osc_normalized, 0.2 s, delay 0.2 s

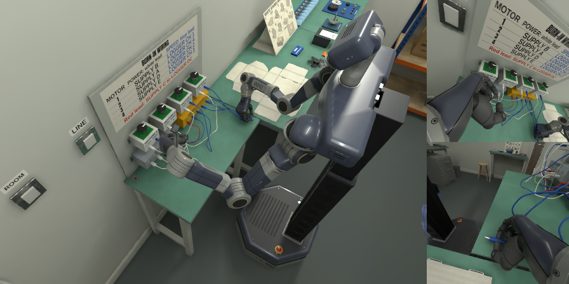R 401 -207 -2, -47 6 -88, 12 99 0, 0, tips 18 35 106, 20 56 108, 6 44 69, -9 40 61, -20 39 55. L 498 314 370, 9 -87 -49, -94 -24 26, 11, tips 17 -29 106, 17 -65 108, 7 -44 74, -10 -40 66, -22 -39 60. Base. Camera 72 810 1216, 28 -51 -81, -86 -51 2

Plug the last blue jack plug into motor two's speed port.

[-0.006, 0.004, 0.074, -0.001, 0.000, -0.021, 0.99, 0.000, 0.000, 0.000, 0.000, 0.000, 0.000, 0.000, 0.000, -0.012, 0.000, 0.003, -0.010, -0.002, 0.000, -0.009, 0.000, 0.000, 0.000, 0.000, 0.000, 0.000, 0.78, 0.000, 0.000, 0.000, 0.000, 0.000, 0.000, 0.000, 0.000, 0.000, 0.000, 0.000, 0.000, 0.000, 0.000, 0.000, 0.000, 0.000, 0.000]
